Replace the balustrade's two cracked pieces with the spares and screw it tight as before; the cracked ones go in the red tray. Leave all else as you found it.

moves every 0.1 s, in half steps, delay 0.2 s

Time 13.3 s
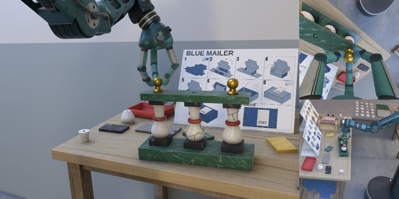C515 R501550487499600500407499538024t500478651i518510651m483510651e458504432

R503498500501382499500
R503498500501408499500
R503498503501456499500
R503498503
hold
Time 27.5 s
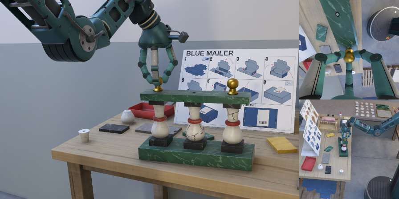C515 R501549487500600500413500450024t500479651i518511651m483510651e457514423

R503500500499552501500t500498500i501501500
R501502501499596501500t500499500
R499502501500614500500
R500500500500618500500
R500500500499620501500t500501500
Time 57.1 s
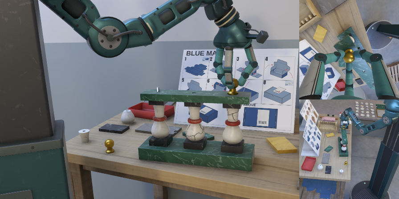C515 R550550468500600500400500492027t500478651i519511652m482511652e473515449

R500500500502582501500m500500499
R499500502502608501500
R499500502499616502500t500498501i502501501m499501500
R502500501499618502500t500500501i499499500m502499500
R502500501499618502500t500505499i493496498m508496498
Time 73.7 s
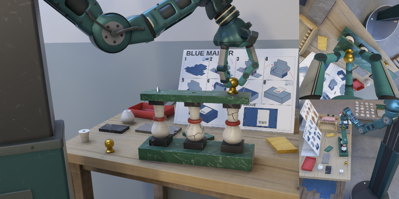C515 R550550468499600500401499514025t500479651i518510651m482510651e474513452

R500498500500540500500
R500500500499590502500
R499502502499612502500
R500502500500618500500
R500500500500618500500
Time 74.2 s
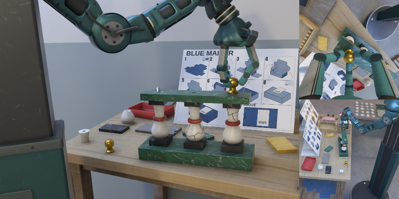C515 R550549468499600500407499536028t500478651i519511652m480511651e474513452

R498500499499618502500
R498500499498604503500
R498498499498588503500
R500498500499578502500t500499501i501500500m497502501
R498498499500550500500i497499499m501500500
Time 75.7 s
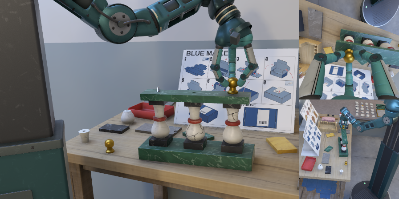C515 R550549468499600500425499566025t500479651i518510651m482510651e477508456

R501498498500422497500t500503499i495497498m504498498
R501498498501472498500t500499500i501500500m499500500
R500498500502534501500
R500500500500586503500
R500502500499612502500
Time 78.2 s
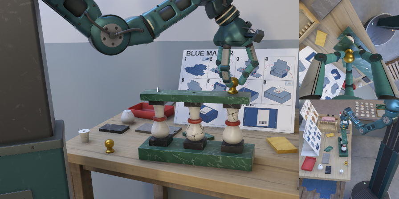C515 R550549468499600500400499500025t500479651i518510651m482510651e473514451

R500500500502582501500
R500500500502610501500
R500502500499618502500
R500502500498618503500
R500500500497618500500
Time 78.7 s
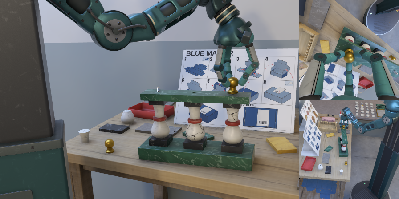C515 R550549468500600501414499551028t500478651i519511652m480511652e475511453

R498498499497608500500
R498498499498592503500
R498500499499580502500t500498501i501500500m499501501
R498500499499556502500t500499501i499499500m501500500
Rt500504499i493496497m507496497
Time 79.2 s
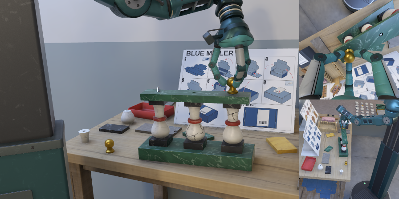C515 R550549468500600500495500600028t500478651i520511652m481511651e486494460

R498498499500482500500t500510496i486492494m513492494
R498498499500448500500t500510496i485491493m514492493
R498498499500428500500t500508497i487492494m512493495
R498498499500412500500t500506497i489493494m510494495
R498498499501396498500t500505498i490494495m509495496
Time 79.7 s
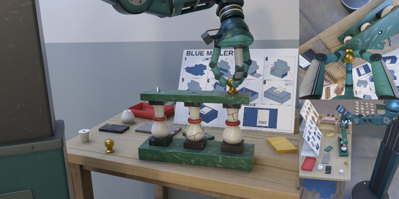C515 R550549468500600500487500599025t500479651i518511652m482510651e487492461

R498498499501386498500t500506498i489493495m510494495
R498498499500382497500t500508497i487493494m512493494
R498498499500382497500t500509496i485492493m514492493
R498498499501382498500i485492492
R500498497501412498500
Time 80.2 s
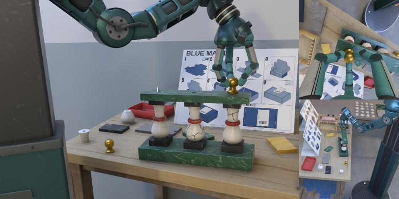C515 R550549468499600500409500542024t500479651i518511652m482510651e476510455

R501498498501460498500
hold
hold
Rt500506497i490494495m510495495
R501498498502510501500t500502499i497498499m503498499
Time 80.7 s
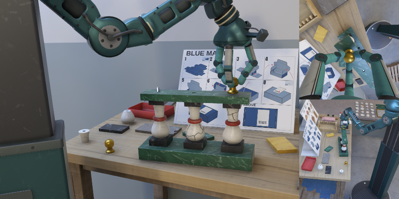C515 R550549468500600499400500492024t500479651i518510651m483510651e473515449

R500498497502550501500t500499500i501500500m499500500
R498498499500592500500t500499500i501501500m499501500
R500500500499612502500t500499500
R500502500499616502500
R500500500499618502500
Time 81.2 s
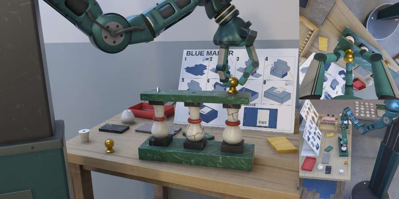C515 R550549468500600501407500538028t500478651i519511652m480512652e474513452

R500500500499616502500
R500498500499602502500m502499499
R500498500499586502500t500501500
R500498500500574500500t500500502i499499501m499501501
R498500499500546500500t500500501i498499500m502499500
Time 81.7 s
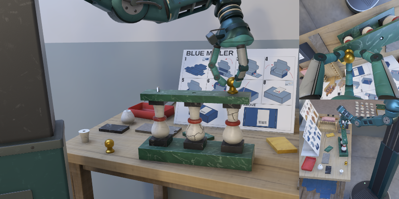C515 R550549468500600501477499597029t500477651i520511652m480512652e485497460

R498500499500512500500t500505498i492495496m508495497
R500500500500470500500t500509495i487492493m513492493
R500500500500438500500t500509496i487492493m513492493
R500498500500422500500m512493494
R500498500500404497500t500507497
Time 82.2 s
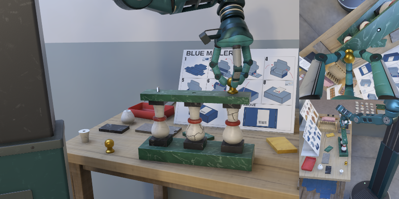C515 R550549468500600501496499600025t500479651i518511651m482510651e489489461

R500498500500390497500t500508497m512493494
R500498500501384498500t500508496i486492493m513493493
R500498500501382498500
R498498499501382498500
R498496499500390497500t500506497i489494495m510494495
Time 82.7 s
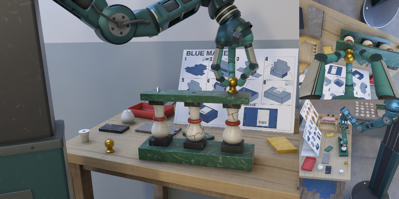C515 R550549468499600501415499553024t500480651i518510651m482510651e477508456

R500496500500432497500t500502499i496498498m503498498
R500496500501484498500t500499500i501500500m499500500
R498498499502546501500i501501500
R498500499500594503500
R500502500499614502500
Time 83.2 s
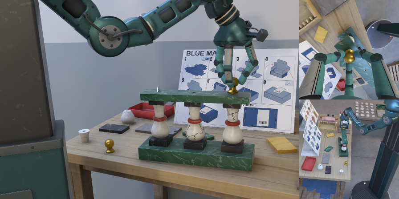C515 R550549468500600500400500499027t500478651i519511652m480511651e473514449

R500502500499618502500
R500500500499618502500
R500498500499616502500
R498498499497602500500
R500498500497586500500
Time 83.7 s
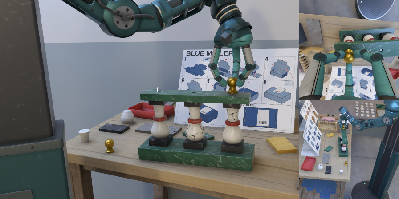C515 R550549468499600501451499587028t500478651i520511652m480511651e480505458

R500500500500574500500t500500502i499500501m498501501
R498500499500546500500t500499501i498499500m502499500
R498500499500512500500t500505498i492495497m508496497
R500498500500470500500t500509496i487492494m513492494
R500498500500436500500t500509496i487492493m513492493
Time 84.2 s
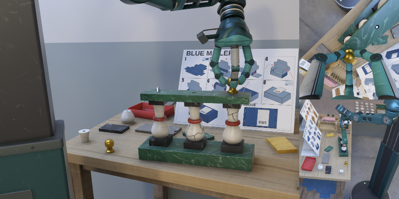C515 R550549468500600500512500599028t500478652i520511652m480512652e490486461

R500498500500420500500t500505498i490494495m509495496
R500498500500404500500t500506497i489494494m510494495
R498498499501390498500t500507497i489493494m511494495
R498498499501384498500t500508496i487492493m512493494
R500498500500382497500t500509496m513492493
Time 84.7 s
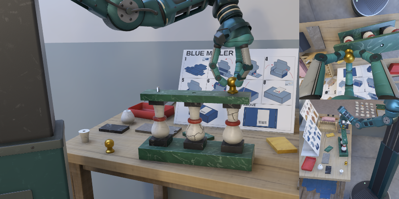C515 R550549468499600500446499584025t500479651i518511652m482510651e482501459

R500498500501380498500
R498496499501390498500t500506497i490494495m510494495
R501496498501432498500t500502499i496498498m503498498
R501498498501484498500t500499500i501500500m499500500
R498498499500546500500m499501500
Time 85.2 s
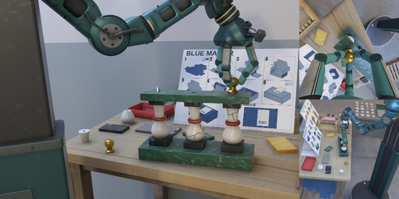C515 R550549468499600500400499497025t500479651i518510652m482510651e473514450

R498498499499594502500t500499500
R500500500499614502500
R500502500499618502500
R500502500499618502500
R500500500499616502500
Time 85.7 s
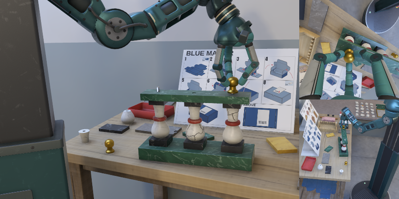C515 R550549468499600501418499557028t500478651i519511652m480512652e475511454

R498498499499602502500
R498498499499588502500
R500500500499574502500t500499502i501501501m500500501
R500498500499546502500t500499501i498499500m501499500
R498498499500512500500t500505498i491495496m508496497
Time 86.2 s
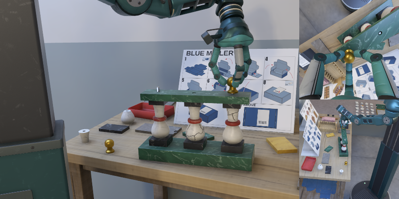C515 R550549468500600501493499600029t500478651i520511652m480512651e487493461

R498500499500470500500t500511496i485491493m514492494
R498500499500436500500t500508497i487493494m511494495
R498500499500420500500t500506498i489494495
R498500499501404498500t500507497i487493494m511494495
R498500499501390498500t500509496i486492493m513493494
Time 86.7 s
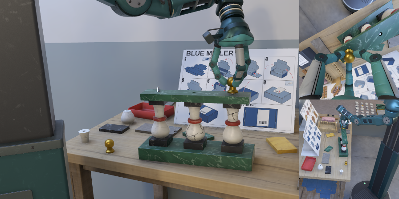C515 R550549468499600500481499598025t500479651i518511652m482510651e487493461

R498498499500382497500t500510496i484491492m514492493
R498498499500382497500
R498498499501382498500
R500498500501390498500t500507497i488493495m511494495
R501498498501430498500t500503499i496498499m504498499
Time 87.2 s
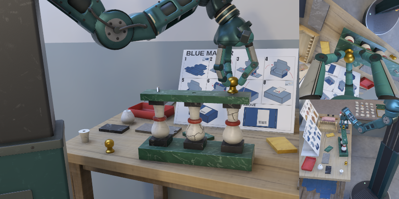C515 R550549468499600500406499534024t500479651i518510652m482510651e475511454

R501498498501484498500t500499500i501500500m499500500
R498500499502546501500t500499500m499501500
R498500499502592501500t500498499i501501499
R500502500502614501500
R502502501499618502500
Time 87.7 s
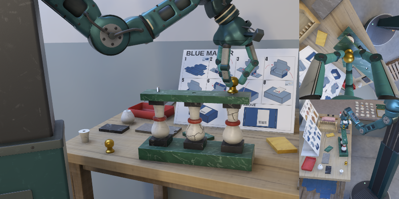C515 R550549468499600500402499517028t500477652i519511652m480511652e473514451

R502500501499618502500
R500498500499616502500t500501500
R500498500497602500500
R500498500497588500500
R500498500500574500500m501500499
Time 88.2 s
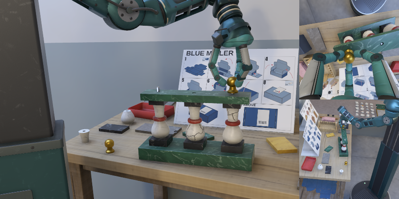C515 R550549468499600501460499592029t500477651i520511651m480512652e482501459

R498498499500544500500
hold
hold
R500500500
hold
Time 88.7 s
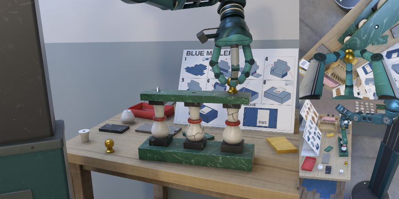C515 R550549468500600500513500599029t500478651i520512651m480512651e490486461

hold
Rt500499502i499499501m501500501
R500500500500496500500t500499501i499499500m501499500
R500500500500468500500t500504499i492496497m507496497
R500500500500438500500t500510495i486492493m513492493
R498500499500422500500t500510495i485492492m513492493
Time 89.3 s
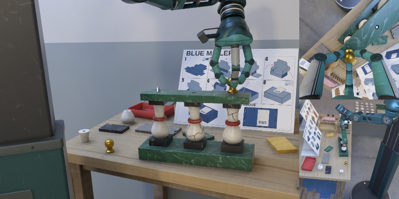C515 R550549468500600500508500600029t500477652i520512652m480511652e490485461

R498500499501406498500
R498498499501390498500t500508497
R498498499501382498500i487493494
R500498500500380497500
R498498499500382497500
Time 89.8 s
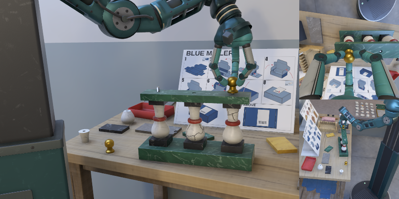C515 R550549468499600501438499578024t500479651i518510651m482510650e479505457

R498498499501390498500t500506498i490494496m509495496
R501498498501432498500t500502499i497498499m503498499
R501500498503484500500t500499500i501500500m499500500
R500502500502544501500i501501500m499501500
R498502499500592503500t500498500i502501500m499501500
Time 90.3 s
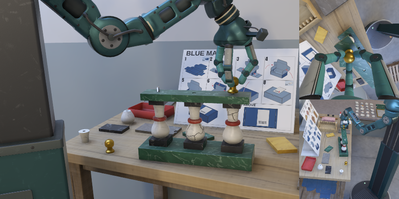C515 R550549468500600500400500494026t500479651i519511652m482511651e473514449

R499502502499614502500t500498500i502501500m499501500
R500500503499618502500
R502500501500618500500
R500498500500616500500t500498500i502501500m498501500
R500498500499602502500t500497501i503502501m498501501
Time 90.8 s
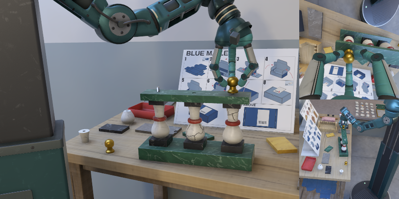C515 R550549468499600501433499574031t500476651i521512652m479512651e477508456

R500498500499586502500t500497501m497502501
R500500500499574502500t500501501i499499501m500500501
R500500500499546502500t500504500i496498500m503498500
R498498499500516500500m503498500
Rt500504500i497498500m504498500
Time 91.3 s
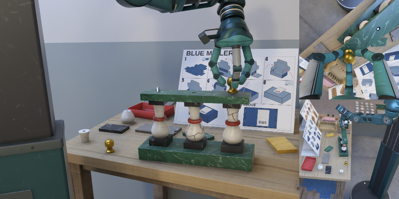C515 R550549468500600500510500600035t500474652i523513653m477513652e489488461

R498500499500496500500t500503499i496497498m504498499
R500500500500468500500t500507497i490494495m509495496
R500500500500438500500t500510496i486492493m513492494
R500500500500424500500t500511496i486492493m514492493
R500498500501408498500t500510496i485492493m514492493
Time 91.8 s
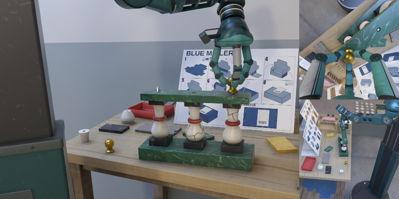C515 R550549468500600500497500600025t500479651i518511651m481511652e489489461

R499498502501392498500
R498498499500384497500t500510495
R498496499500382497500
R498496499501382498500
R500498500501388498500
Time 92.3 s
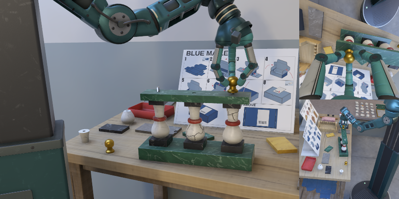C515 R550549468499600500423499564024t500480652i518510651m482510651e477508456

R501496498500426497500
R501494498
R500496500502496501500
hold
hold
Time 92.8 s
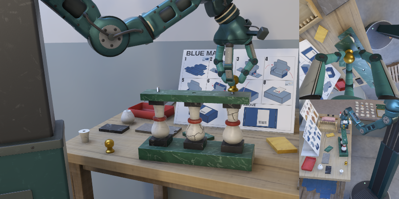C515 R550548468500600500400500492024t500480651i518510652m482510651e473514449

R498478499t500513494i483490491m517490491
R497458498t500517491i477487486m522487486
R488452499501504498500t500518491i476486485m523486485
R474460501502506497500
R452478512
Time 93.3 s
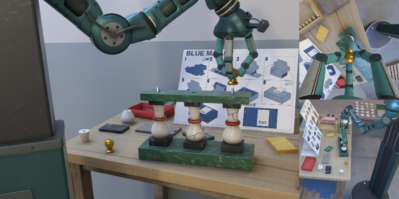C515 R550543468500600500400500492024t500480651i517510651m482510651e474513449

R428498524500498500500
R405508535500496500500
R389510540500496500500
R382512542500496500500
R381512544500494500500
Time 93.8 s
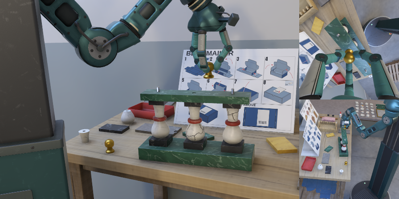C515 R532540473502600502400502493023t500480651i517510651m482510651e465520451

R381514544497494500500
R381516544497494500500
R382522542499494502500
R383530541499494502500
R389544540499494502500
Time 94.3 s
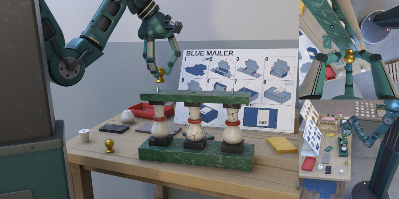C515 R499544485504600501401504488023t500480651i517510651m482510651e443531452

R393556538500492503500
R402568535500492503500
R409580533500492503500
R417590528500490503500
R424596526499490504500
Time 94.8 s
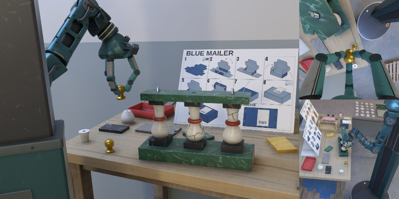C515 R471558495503600501402504481023t500480651i517510651m482510651e424536445

R429600525499492504500
R432600525501492506500
R441588519502492504500
R454572516500492503500
R471558509
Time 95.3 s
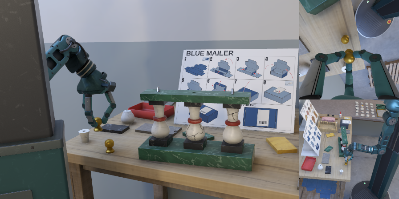C515 R451585502501600500404501473023t500480651i517510651m482510651e417537434

R489546505
R496536502
R499528502t500514493i482489489m517489490
R500516500t500505498i493496497m506496497
Rt500499500i501500500m499500500
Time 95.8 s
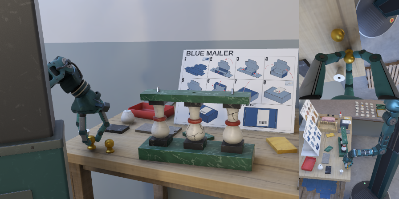C515 R445599504500600500405500470023t500480651i517510651m482510651e417537434

Rt500499500
Rt500498500i501501500m499501500
Rt500498500i502501500m499501500
Rt500495500i505503500m496502500
Rt500495500i505503500m495503500
Rt500496501
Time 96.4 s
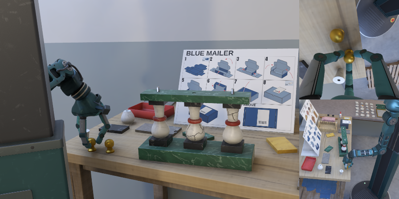C515 R445600504500600500405500470029t500477651i520511652m480512652e417537434

Rt500497501m498501501
Ri501501501m499501501
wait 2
R500494500t500498500i502501500m498501500
R500484500
R500468500t500498500
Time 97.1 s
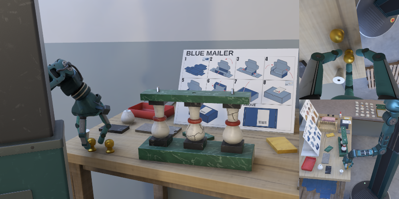C515 R445600504500600500405500470041t500471652i525515653m475515653e417537434

R503454500
R510436500
R523422499500502500500t500497500i502501500m498501500
R548416498500504497500t500492500i507504500m493504500
R574414497498506496500t500487500i512507500m488507500
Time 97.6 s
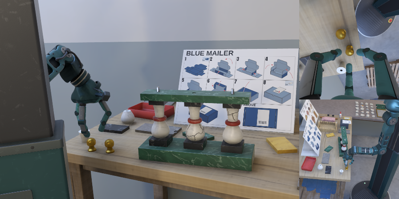C515 R447587504500600500404500471046t500469652i527516653m473516653e417537434

R586414498498508496500t500484500i515509500m485508500
R588416498498508496500t500483500i516509500m484509500
R592418493498508496500t500485500i514508500m486508500
R595422485498508496500t500490500
R599434476497508498500
